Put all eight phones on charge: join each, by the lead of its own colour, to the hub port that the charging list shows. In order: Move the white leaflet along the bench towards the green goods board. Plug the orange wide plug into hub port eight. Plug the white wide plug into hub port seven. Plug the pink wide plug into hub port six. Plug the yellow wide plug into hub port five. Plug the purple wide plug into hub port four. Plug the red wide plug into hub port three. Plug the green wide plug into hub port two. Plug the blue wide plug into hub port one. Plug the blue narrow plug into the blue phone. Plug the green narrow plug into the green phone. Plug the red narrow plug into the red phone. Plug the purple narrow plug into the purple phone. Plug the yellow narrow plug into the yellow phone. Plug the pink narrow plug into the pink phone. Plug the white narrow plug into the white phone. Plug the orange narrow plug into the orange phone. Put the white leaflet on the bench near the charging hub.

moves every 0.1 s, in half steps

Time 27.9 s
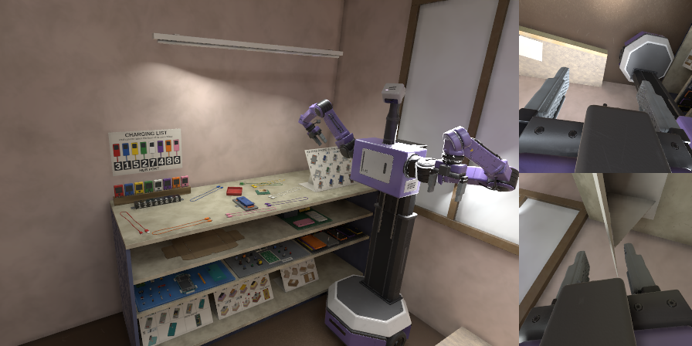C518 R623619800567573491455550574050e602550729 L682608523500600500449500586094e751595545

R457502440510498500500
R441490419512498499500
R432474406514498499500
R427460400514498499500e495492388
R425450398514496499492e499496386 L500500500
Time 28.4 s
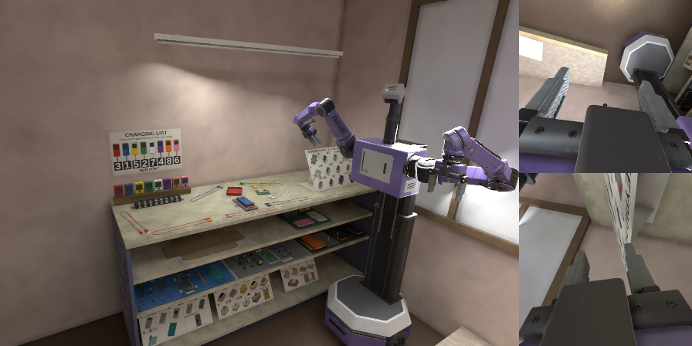C518 R609615782568573500454543578050e600546710 L682609523500600500449500586094e751595545

R424450397514498499500
R424454397514498499500
R423470395514498499500
R423486395514498499500
R423510395514498499500e498532418
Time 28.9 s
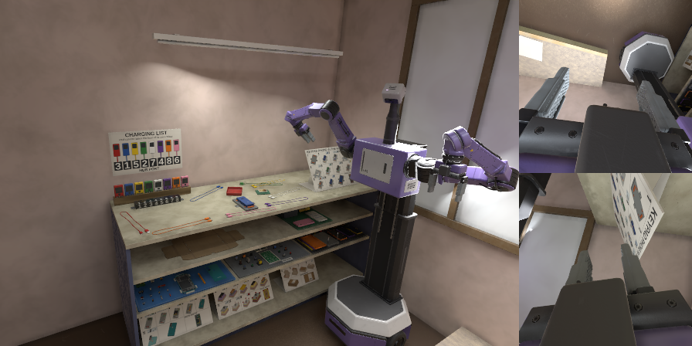C518 R593608759568572511452533581042e602548688 L682609523500600500449500586094e751595545

R423530395513498500500e494536426
R423544398513498500500e500524447
R423548398514498502500e509504473
R423550398514498502500e512492496
R424552397514496502500e504492509
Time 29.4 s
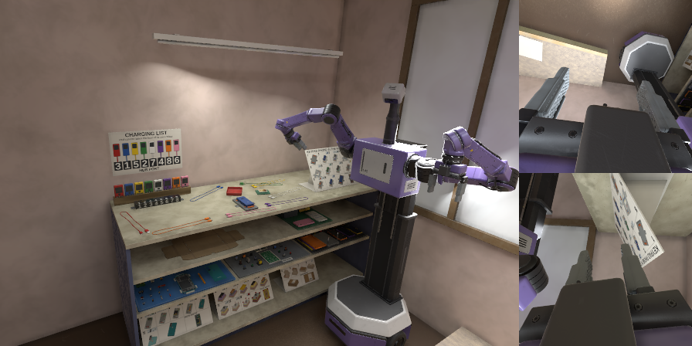C518 R576617737568570521450524583042e602552677 L682609523500600500449500586094e751595545

R423566395514496502500e487504512
R421584396515496504500e468526501
R421608396515498504500e449546496
R421628396515498504500e436560506
R421642396514498502500e424572520
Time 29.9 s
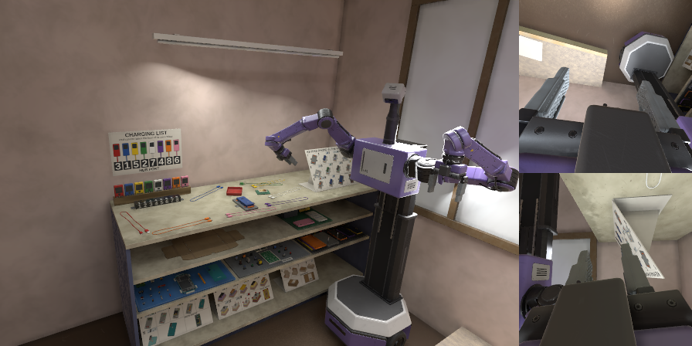C518 R559638714567567531447513584042e595559678 L682609523500600500449500586094e751595545

R423650398514496505500e420592520
R421646399514496505500
R424638400512496506500
R429614406511498504500
R438588419509498506500
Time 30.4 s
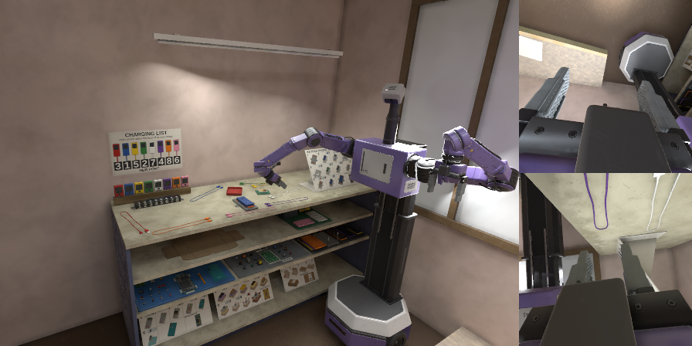C518 R543667693565564541445503583042e580585677 L682609523500600500449500586094e751595545

R454556439508498504500
R470534460
hold
R492506493500500503500
R496500498
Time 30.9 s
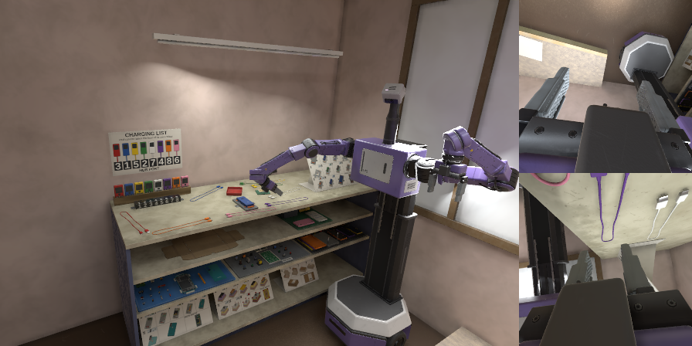C518 R538673686564564543444500583042e577601676 L682609523500600500449500586094e751595545

hold
hold
hold
B504500501
B512500501
B521500500
